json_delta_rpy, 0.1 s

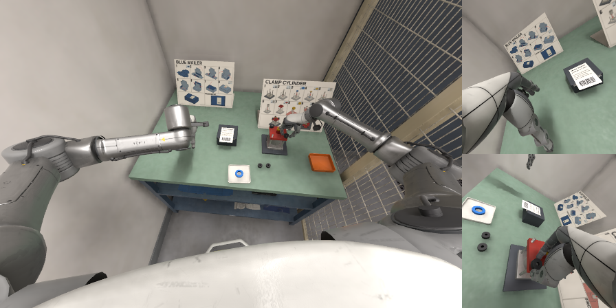R 637 -396 141, -1 0 -100, 64 77 -1, 13, tips 15 30 133, 16 71 136, 7 47 72, -11 44 64. L 643 81 209, 0 0 -100, -100 0 0, 104, tips 9 10 133, 25 -112 135, 6 -113 135, -11 -113 131. Base. Camera 128 -13 755, 57 -9 -82, -16 -99 0

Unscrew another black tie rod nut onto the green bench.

{"right": {"rotation": {"roll": 0.0, "pitch": 0.0, "yaw": -4.0}, "grip": 0.16, "middle": {"middle_x": 0.0, "middle_y": 0.0, "middle_z": 1.5}}}
